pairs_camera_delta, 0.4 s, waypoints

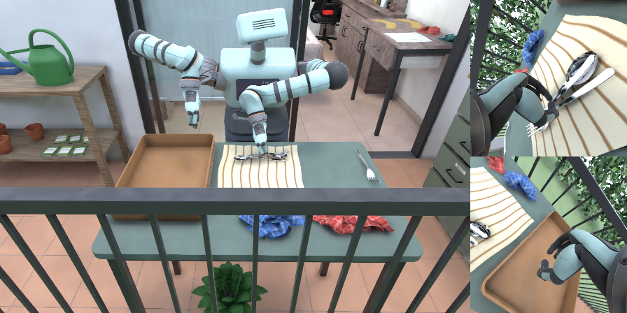R -129 -107 990, 3 72 69, -3 69 -72, 7, tips 15 25 91, 15 54 92, 6 36 62. L 101 -7 1066, 25 76 59, -10 -59 80, 0, tips 15 -29 91, 16 -45 92, 6 -38 54. Base. Camera 1468, -2 -81 -59

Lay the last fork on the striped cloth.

R: position x=+0 y=+0 z=+0 rotation rx=+0.0 ry=+0.0 rz=+0.1 grip=+1 thumb thumb_x=+0 thumb_y=+0 thumb_z=+0 index index_x=+0 index_y=+0 index_z=+0 middle middle_x=+0 middle_y=+0 middle_z=+0 | L: position x=-1 y=+0 z=-1 rotation rx=-0.4 ry=-0.1 rz=+0.1 grip=+4 thumb thumb_x=-1 thumb_y=+1 thumb_z=+0 index index_x=+0 index_y=-6 index_z=+0 middle middle_x=+0 middle_y=+0 middle_z=+5
